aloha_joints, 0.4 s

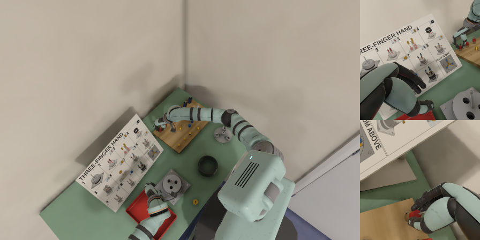R joints 53 47 -50 66 79 -51 16, 626 -270 849, 0 1 -100, 93 37 0, 10, tips 13 27 104, 20 49 105, 6 50 105. L joints 74 61 -81 136 49 -70 128, 407 57 982, 2 -41 -91, -99 12 -8, 24, tips 13 -21 104, 18 -58 105, 4 -58 105. Torso joints 283. Base. Camera 130 259 2086, 30 -44 -85, -84 -54 -1
[1.298, 1.061, -1.414, 2.366, 0.853, -1.230, 2.232, 0.30, 0.013, -0.021, 0.104, 0.018, -0.058, 0.105, 0.004, -0.058, 0.105, 0.921, 0.819, -0.870, 1.149, 1.386, -0.894, 0.281, 0.12, 0.013, 0.027, 0.104, 0.020, 0.049, 0.105, 0.006, 0.050, 0.105, 0.283, 0.000, 0.000, 0.000]

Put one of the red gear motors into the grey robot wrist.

[1.298, 1.062, -1.414, 2.366, 0.853, -1.230, 2.232, 0.30, 0.013, -0.021, 0.104, 0.018, -0.058, 0.106, 0.004, -0.058, 0.105, 0.921, 0.826, -0.869, 1.163, 1.385, -0.901, 0.294, 0.00, 0.014, 0.034, 0.102, 0.019, 0.046, 0.105, 0.006, 0.047, 0.104, 0.283, 0.000, 0.000, 0.000]
